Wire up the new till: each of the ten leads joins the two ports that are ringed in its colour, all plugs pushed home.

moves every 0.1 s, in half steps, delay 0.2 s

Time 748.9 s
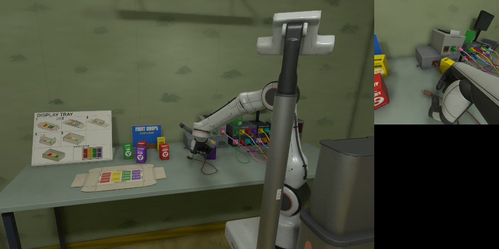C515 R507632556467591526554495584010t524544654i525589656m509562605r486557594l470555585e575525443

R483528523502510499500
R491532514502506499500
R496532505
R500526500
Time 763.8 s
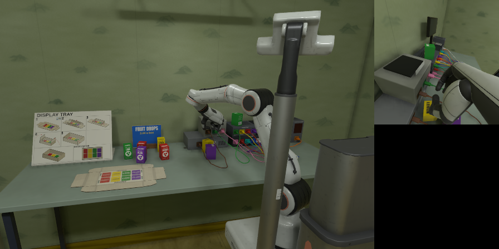C515 R534602589494591541599499517003t525549654i526585657m509561605r486556593l470555583e563534466

R516482498500496500500t500494500i499505499
R532462496499492498500t499489500i498511499
R549440495497488500500t499484502i498515499
R557432499496486501500t494484509i497514507
R569436508494484499500t497489508i498508507
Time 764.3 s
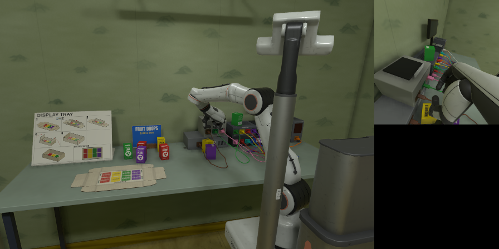C515 R537599589493591540598499520011t524543654i525590656m509562605r486557593l469555585e566533464

R577448519496482498500i498506508
R583458530496482498500t501498502
R585462536497482500500
R585466539499484498500
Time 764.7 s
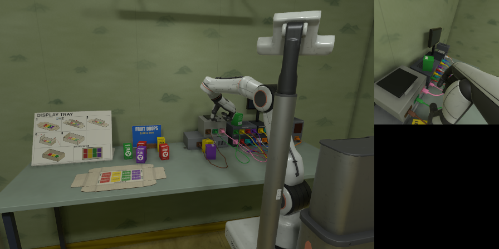C515 R551586591489593536595500532034t520527663i522604664m509562605r486557593l469555585e573529459

R585468539499484498500
R581472544499482498500
R576478553499482498500
R560488562499484498500
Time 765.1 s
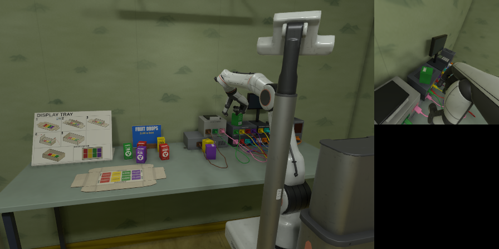C515 R569579599484594531590500544036t521527664i521606666m509562605r486557593l469555585e579529461

R546498568500486497500
R533504563502490499500
R524504555502492499500
R517502542502492499500
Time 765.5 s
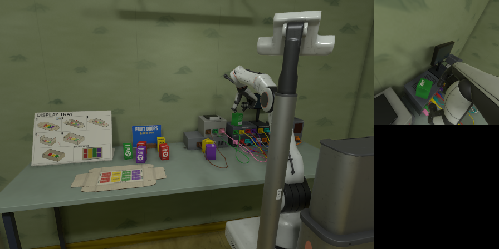C515 R582576612482595526583501555036t521527664i521606666m509562605r486557593l469555585e582533471

R511502532
R505500516503498500500
hold
hold
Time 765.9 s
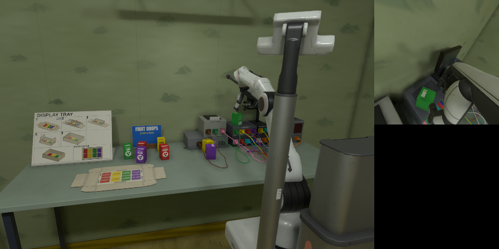C515 R586577622481595524580501560036t521527664i521606666m509562605r486557593l469555585e584539481

hold
hold
hold
hold
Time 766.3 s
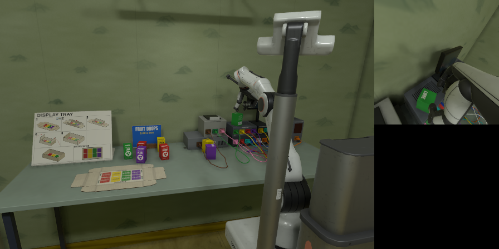C515 R586577623481595525580500560036t521527664i521606666m509562605r486557593l469555585e584539481

R499498496
hold
R499498498
hold
hold
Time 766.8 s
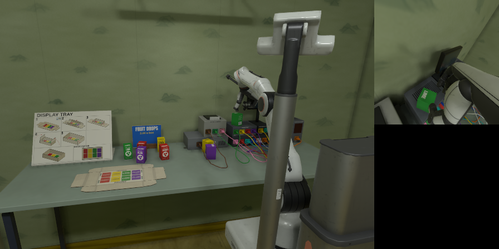C515 R586577622481595525580500560036t521527664i521606666m509562605r486557593l469555585e584539481

R490512510492498493500
R480528520483498488500
R482548516486498491500
R494550505
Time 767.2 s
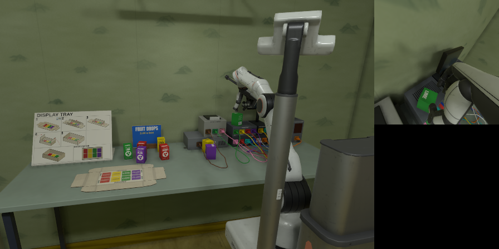C515 R586578623482596523579500561036t521527664i521606666m509562605r486557593l469555585e583541484

R500540497
R500532497500500500500
R499516498
hold
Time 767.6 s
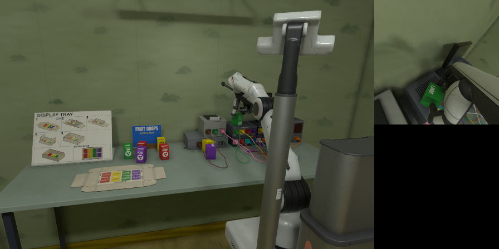C515 R583589625486598517579501562036t521527664i521606666m509562605r486557593l469555585e581546489

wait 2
Rt501503495i501497495
Rt502506491i502495491
hold
Rt501504496i501496496
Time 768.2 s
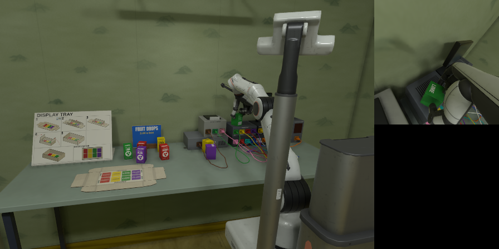C515 R583590625486598517579500561036t521527664i521606666m509562605r486557593l469555585e581545488

Rt501502499i501496499
Rt500500501
Rt499498502i500499499
Rt499501502i500497499m500500499r500500499l501500499
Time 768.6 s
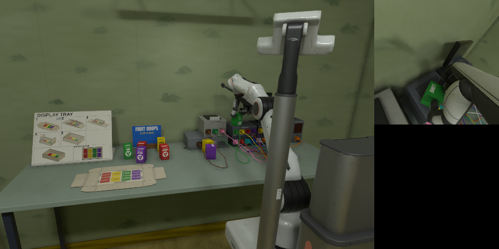C515 R583590625486598517579500561026t523533655i523599657m509562605r486557593l469555585e581545488

Rt500504500i501495498m500500496r500500496l501501496
Rt501505499i501494498m500500495
Rm500500495r500500496l501501496
Rt501505497m500500496r500500496l501501496
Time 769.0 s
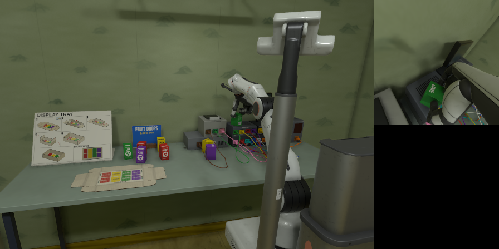C515 R583591625486598517579500561026t523532657i524598656m509562603r486557592l470555583e581545488

Rm500500496r500500496
Ri501495499m500500496r500501496l500501497
Rt500507497i501493499m500500496r499501496l500501497
Rm500500496r499501496l500501497
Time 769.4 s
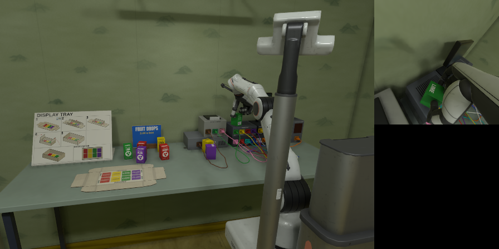C515 R583591625486598517579501561025t523533656i524597656m509562597r486557586l470557578e581545488

Rm500500496r499501496l500501497
hold
Rm500501497r500502498l500501498
hold
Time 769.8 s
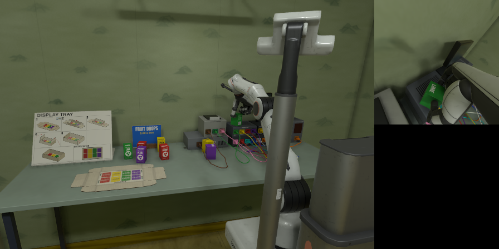C515 R583591625486598517579501561025t523533655i524596656m509562591r486558581l469559574e581545488

Ri501493498m500502498r500502499
R502496496
R503480485
R506466468
R509468443
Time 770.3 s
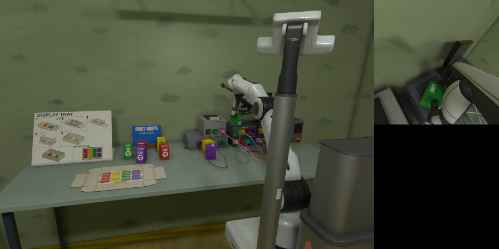C515 R583591625486598517579501562026t523533655i524596656m509564589r486560580l469559572e581545488

R512484423
R515494413
R515498411
R515504413499498498500t501506499i501493497r499501499
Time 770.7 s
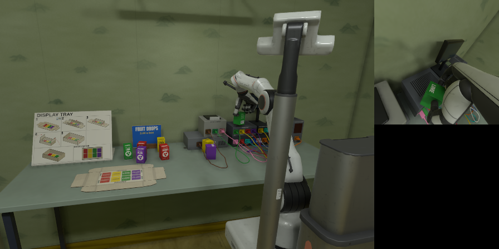C515 R585586612486598517579500562026t523533655i524596656m509564588r486560580l469559572e582536476

R516510415497494500500
R516514415497492500500
R517514417497492500500
R517516417498492501500
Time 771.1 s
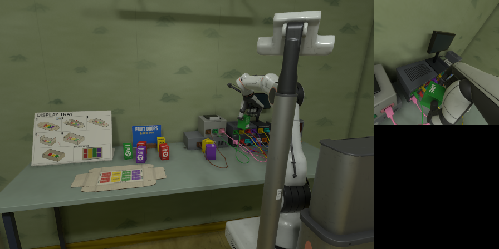C515 R589588594486598517577500564026t523533655i524596656m509564588r485561579l469559572e585527456

R517516417498490501500
R516516415497490500500
R515518418497490500500
R517526419497492500500
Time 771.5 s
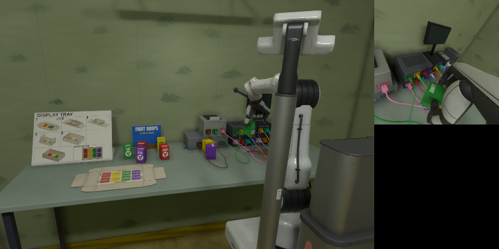C515 R592591575484597516572500569026t523533655i524596656m509564588r485561579l469559572e587523437

R516534425500494500500
R513548438500496500500
R511562449497498500500
R509572456
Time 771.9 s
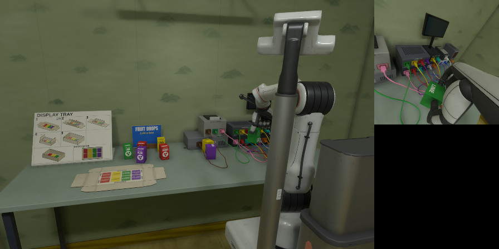C515 R595597560484597516568500573026t523533655i524596656m509564588r485561579l469559572e588523420

R508572461
R509566468
R506556478
R503542485
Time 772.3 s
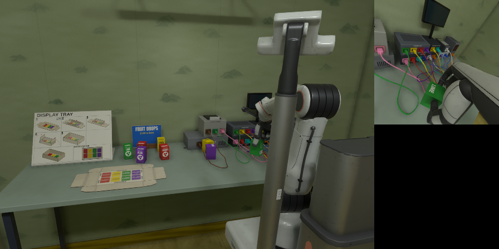C515 R597614549484598515568500574026t523533655i524596656m509564588r485561579l469559572e588524413

R502530489
R501514494
R502504499
hold
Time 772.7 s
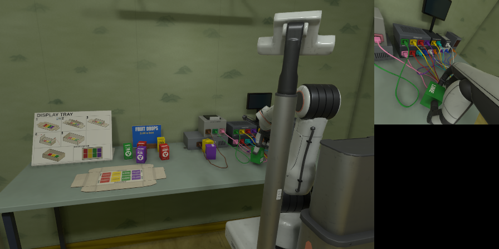C515 R598622546484598514568501574026t523533655i524596656m509564588r485561579l469559572e587524412

hold
hold
hold
hold
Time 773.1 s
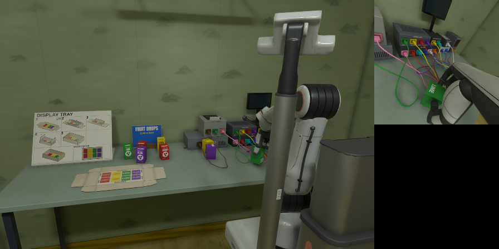C515 R598623546484598514568501573026t523533655i524596656m509564588r485561579l469559572e587524412

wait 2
R500508500
R498514501
R500514500
R502510499
R502506499
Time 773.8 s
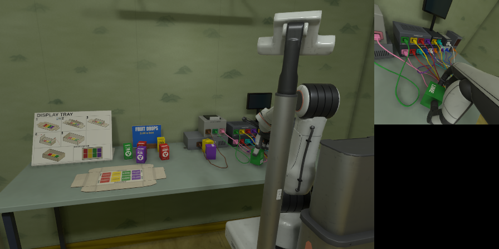C515 R598624546484598514568501573026t523533655i524596656m509564588r485561579l469559572e587524413

R500502500
R500500500
hold
hold
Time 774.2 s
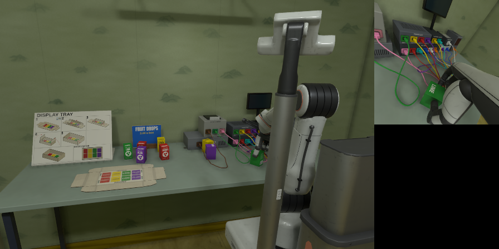C515 R598626546484598514568501573026t523533655i524596656m509564588r485561579l469559572e587524414

R498498511
R498498524
R499500528
R498500527
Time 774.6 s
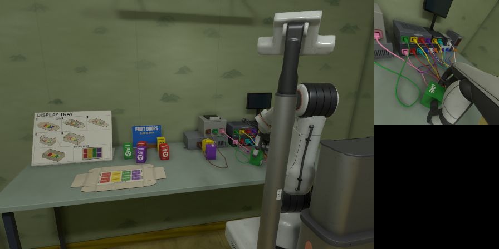C515 R598626547484598514568501573026t523533655i524596656m509564588r485561579l469559572e587524415

R498498527
R499498528
R501500527
R498500527503500500500
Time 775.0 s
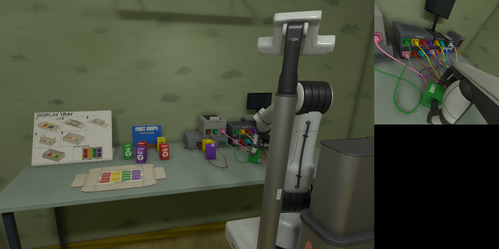C515 R597626553484598514568501573026t523533655i524596656m509564588r485561579l469559572e588523422

R497498525
R495498526503498500500
R494498525
R494498525500498500500
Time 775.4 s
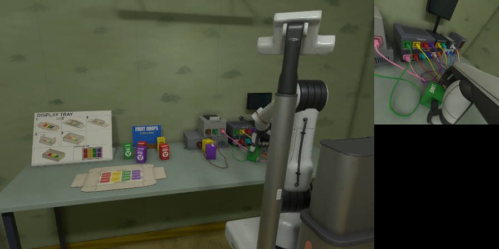C515 R597626560483598515568500574026t523533655i524596656m509564588r485561579l469559572e588522428

R495498526500498500500
R495500526500498500500
R493500523500498500500
R495498519
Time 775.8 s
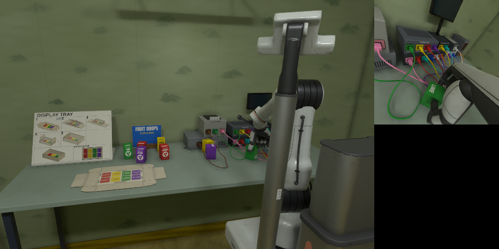C515 R595626566483598514566501575026t523533655i524596656m509564588r485561579l469559572e588523433

R498498511503498500500t501508498i501493499
hold
hold
R500498500500500500500
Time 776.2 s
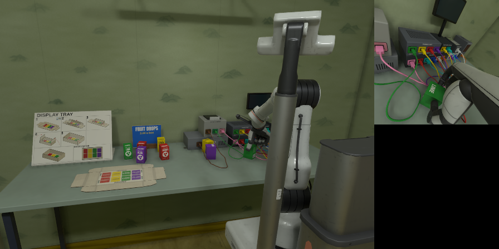C515 R594626570483598514565500576026t523533655i524596656m509564588r485561579l469559572e588523437

hold
hold
R500500497498500501500m500500501
R499502496t500505500i500496500m500499504r500499502l501499502
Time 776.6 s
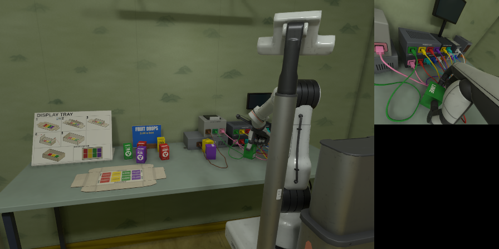C515 R594626570483597514565500576026t523533655i524596657m509564588r485561579l469559572e588523437

Rt499500504i499504505m500497510r500498505l501498504
Rt501495507i498509507m500500511r501497511l501497510
R502498499t502495506i498509506m500500509r500498507l501498506
R502490499t499496503i499506503m500500508
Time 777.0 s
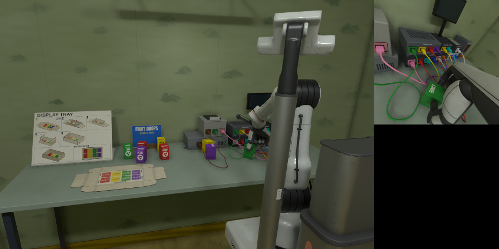C515 R594626569483597514565501576027t522532658i523598660m509562596r485559583l469558575e588523437

R502476499r500500503l500500502
R500460500t497500500
R500442500t499500500r500500503l500500502
R499428498r500500503l501500502
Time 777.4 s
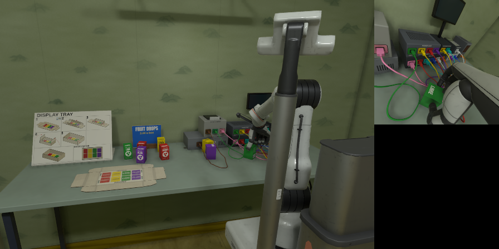C515 R594623569483597514565501576035t522527663i522606664m509562605r486557590l469556582e588523436

R502418499
R502412499l501499501
R500412500
R500418500i500499500
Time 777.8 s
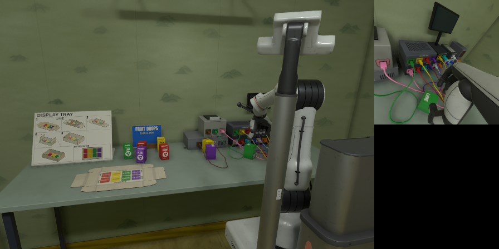C515 R594607570483597514565501576035t521528663i522606664m509562605r486557594l470556584e588522431

R500434500497500500500
R500450500
R500474500
hold
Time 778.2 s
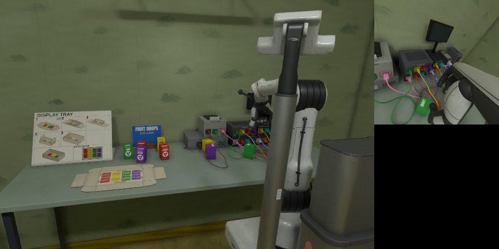C515 R594591570483598513565501576035t521528663i522605664m509562605r486557594l470555584e588522429

hold
hold
hold
hold
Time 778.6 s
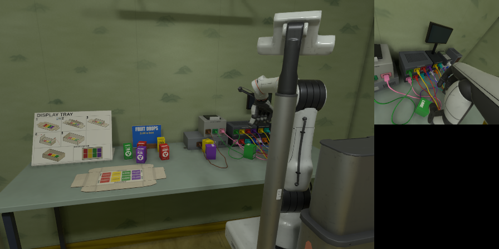C515 R594589570483598513565501576035t521528663i522605664m509562605r486557594l470555584e588522429

hold
hold
hold
hold
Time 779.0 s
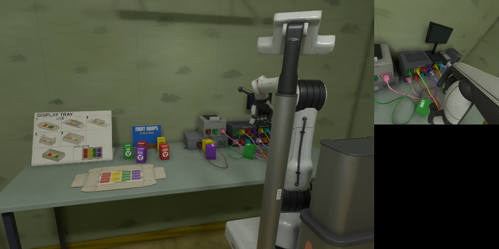C515 R594589570483598513565501576035t521528663i522605664m509562605r486557594l470555584e588522429

hold
hold
hold
hold
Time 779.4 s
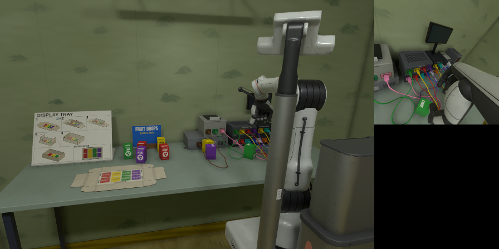C515 R594589570483598513565501576035t521528663i522605664m509562605r486557594l470555584e588522429

done
